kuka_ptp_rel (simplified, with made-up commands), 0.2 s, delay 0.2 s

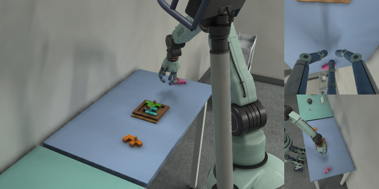R joints 20 17 102 2 35 -8, 495 -198 889, 25 -14 -96, 94 -20 27, 25, tips 0 -21 147, 17 10 147, -17 10 147. Torso joints 158. Base. Camera -441 904 1608, 63 -61 -49, -70 -72 0

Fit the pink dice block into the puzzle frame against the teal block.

PTP_REL {A1 3.54, A2 2.78, A3 -2.57, A4 4.47, A5 -4.04, A6 3.46}
GRIP(24.5)
